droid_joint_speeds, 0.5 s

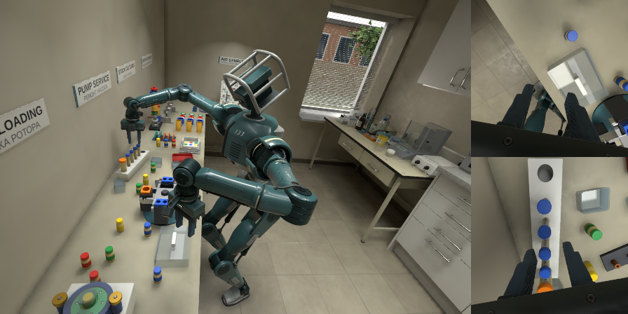R joints 114 51 -122 78 -72 80 -54, 529 -368 172, 0 1 -100, -97 25 0, 37. L joints 116 71 -108 109 -79 94 -113, 407 349 214, -1 0 -100, 49 -87 0, 44. Torso joints 356. Base. Camera 534 849 762, -41 -78 -48, -91 39 14

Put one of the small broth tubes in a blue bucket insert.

[-0.05, 0.00, 0.00, -0.07, 0.00, -0.02, -0.07, 0.67, 0.00, 0.00, 0.00, 0.00, 0.00, 0.00, 0.00, 0.60, 0.000, 0.000, 0.000, 0.000]
